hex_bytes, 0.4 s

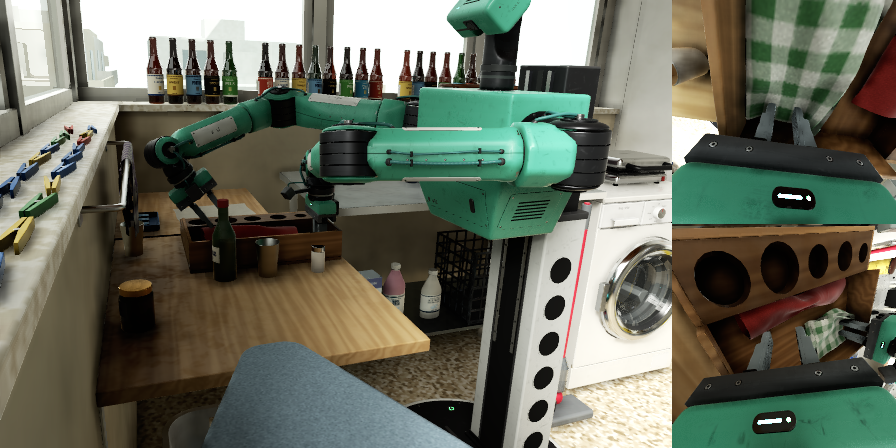R -294 369 1279, 54 82 20, 77 -58 28, 34. L -29 425 1265, 0 100 1, -34 -1 94, 25. Camera 450, 1 28 96, 100 -3 0

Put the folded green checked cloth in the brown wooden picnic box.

800800800800800800B147FF8237FE8077F97FF980
